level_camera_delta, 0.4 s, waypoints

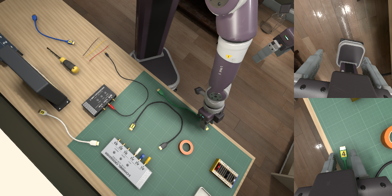R 324 624 103, 23 91 -35, -83 -1 -56, 36. L 499 433 330, 0 100 0, -94 0 -33, 94. Base. Camera 659, 10 94 32, 99 -10 0

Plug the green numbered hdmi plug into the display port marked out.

R500517499499500499500 L500500500 B500500500
